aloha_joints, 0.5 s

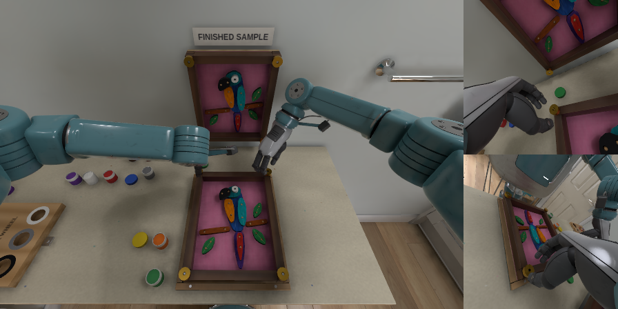R joints 86 20 -86 56 117 -86 -98, 525 -111 92, 0 0 -100, -64 77 0, 32, tips 15 24 124, 24 70 125, 6 70 125. L joints 92 25 -101 109 44 -94 114, 511 108 102, 0 -1 -100, -89 -45 0, 32, tips 15 -23 124, 24 -70 125, 6 -70 125. Torso joints 261. Base. Head 0 49. Camera 165 0 553, 66 0 -75, 0 -100 0
[1.600, 0.445, -1.759, 1.904, 0.774, -1.638, 1.998, 0.33, 0.015, -0.023, 0.124, 0.024, -0.070, 0.125, 0.006, -0.070, 0.125, 1.494, 0.358, -1.498, 0.977, 2.033, -1.506, -1.712, 0.33, 0.015, 0.024, 0.124, 0.024, 0.070, 0.125, 0.006, 0.070, 0.125, 0.261, 0.000, 0.000, 0.000, 0.000, 0.849]

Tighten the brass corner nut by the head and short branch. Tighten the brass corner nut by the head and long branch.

[1.623, 0.216, -1.776, 1.541, 1.072, -1.858, 2.477, 0.33, 0.015, -0.023, 0.124, 0.024, -0.070, 0.125, 0.007, -0.070, 0.125, 1.491, 0.355, -1.498, 0.972, 2.033, -1.506, -1.715, 0.33, 0.015, 0.024, 0.124, 0.024, 0.070, 0.125, 0.006, 0.071, 0.125, 0.262, 0.000, 0.000, 0.000, -0.001, 0.849]
